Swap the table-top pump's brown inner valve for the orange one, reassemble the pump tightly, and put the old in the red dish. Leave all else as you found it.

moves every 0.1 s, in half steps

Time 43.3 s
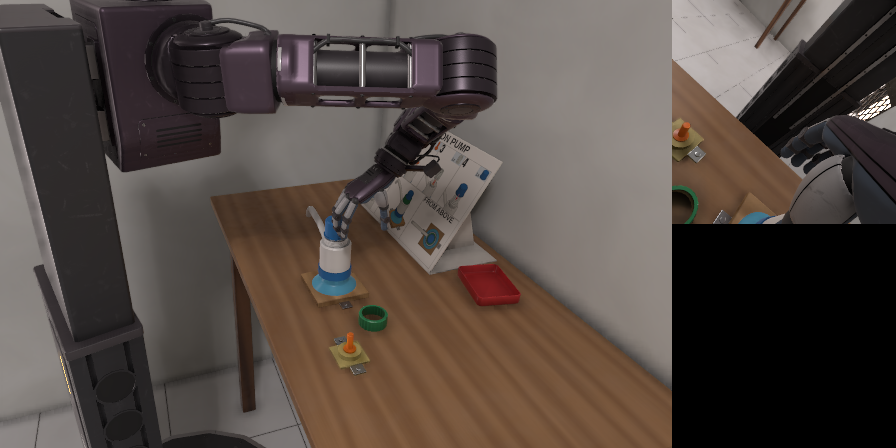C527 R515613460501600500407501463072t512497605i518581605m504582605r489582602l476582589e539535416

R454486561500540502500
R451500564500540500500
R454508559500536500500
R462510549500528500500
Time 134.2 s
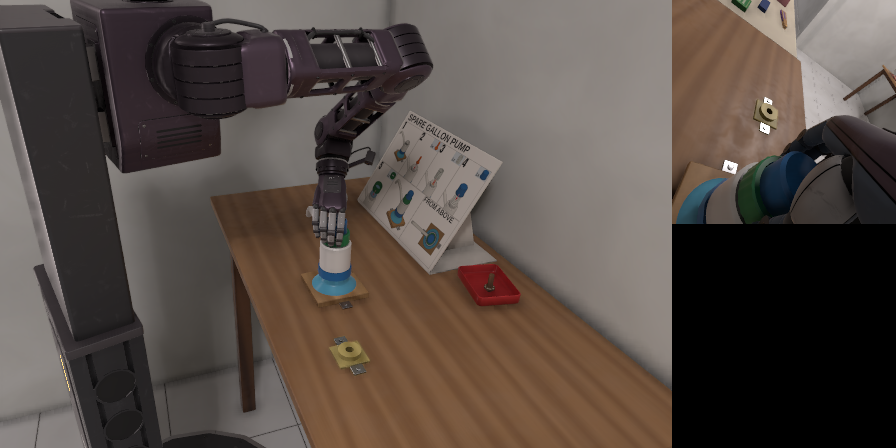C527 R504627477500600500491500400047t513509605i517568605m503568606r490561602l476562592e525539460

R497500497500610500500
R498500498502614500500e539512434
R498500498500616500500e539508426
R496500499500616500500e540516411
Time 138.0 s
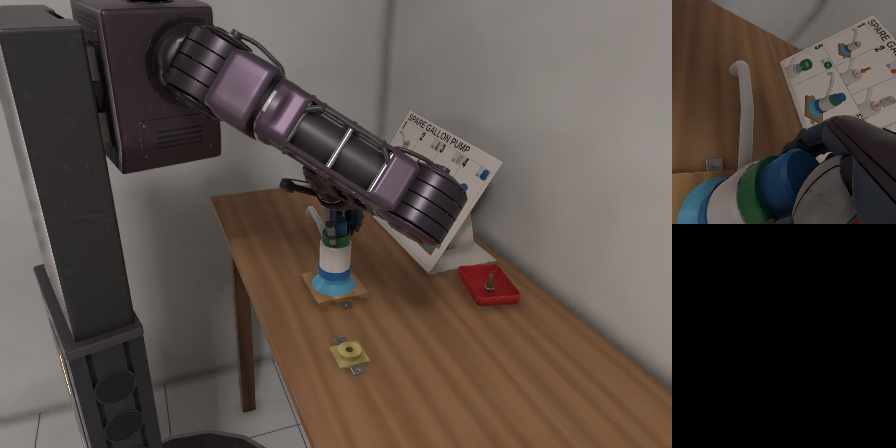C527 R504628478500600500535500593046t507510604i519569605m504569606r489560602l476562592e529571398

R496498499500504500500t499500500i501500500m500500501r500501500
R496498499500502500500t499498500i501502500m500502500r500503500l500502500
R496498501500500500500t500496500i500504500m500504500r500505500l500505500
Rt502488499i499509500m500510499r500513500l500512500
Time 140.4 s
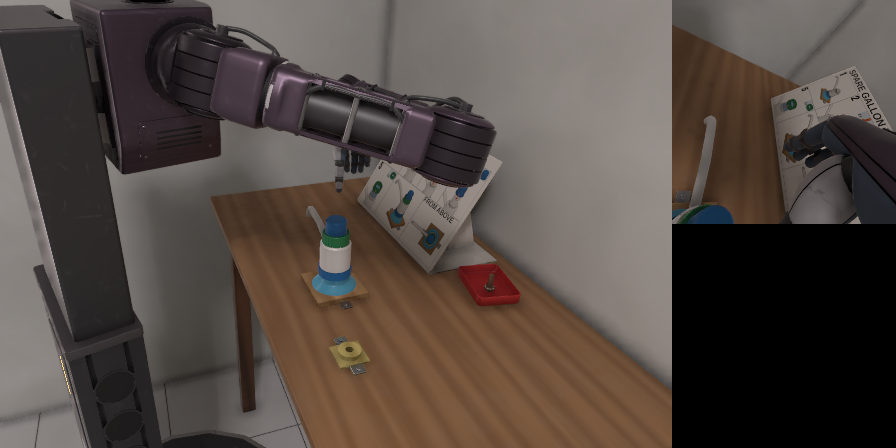C527 R507599483499600500521500598081t512489603i518589604m504590606r490590602l477586587e536553401

done
